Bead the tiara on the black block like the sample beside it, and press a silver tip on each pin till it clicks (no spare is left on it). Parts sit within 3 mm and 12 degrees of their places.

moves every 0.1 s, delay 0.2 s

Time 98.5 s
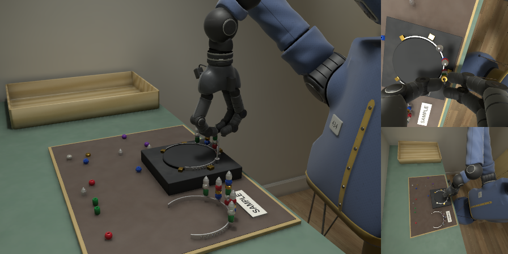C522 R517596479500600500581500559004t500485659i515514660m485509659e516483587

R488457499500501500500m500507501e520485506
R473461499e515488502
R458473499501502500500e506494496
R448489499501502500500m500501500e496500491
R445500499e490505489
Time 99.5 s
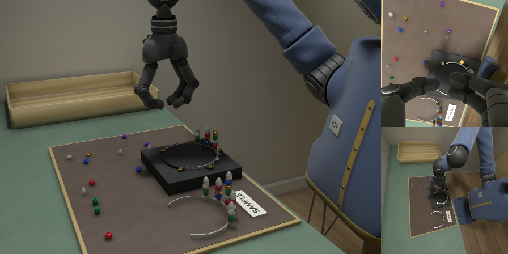C522 R483580479501600499583499556017t500480659i515519661m485519660e519479584

R450526499501502501500e478518483
R451528499500502501500e478520484
R453530499e478521485
R456533500500502502500e477523485
R458534499500502502500e477524485
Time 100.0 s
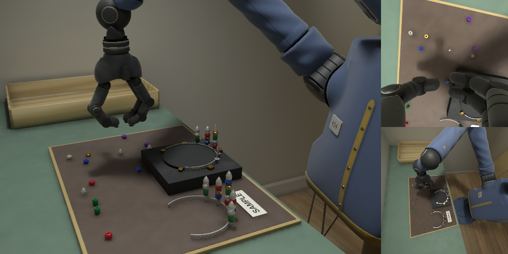C522 R459590479501600500585499553017t500480659i515519661m485519660e509487575

R466535499e479524487
R475532499500501501500
R486524499
R495515500500501501500
R500507500
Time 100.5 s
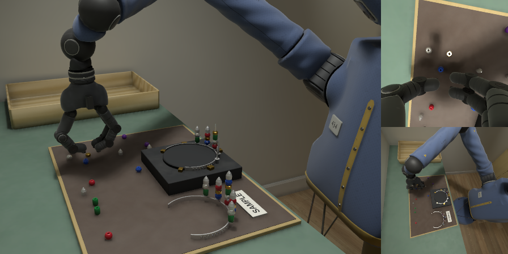C522 R436609479501600500586499551017t500480659i515519661m485519660e499497568

hold
R501499499500500501500
hold
R501499499500499500500
R501500500500493500500
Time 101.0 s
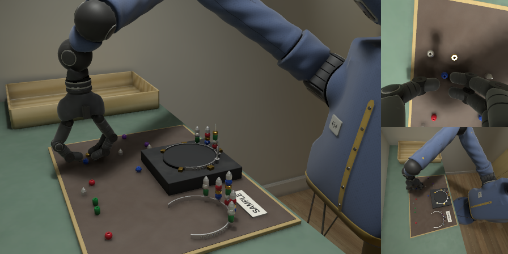C522 R435613479500600500587500550017t500480659i515519661m485519660e497500568

R501502500500487500500
R502506500500484501500
R502509500500485501500t500505500i500495500m500496500
R502509500500490500500i500494500m500495500
R501506499t500505499m500495500
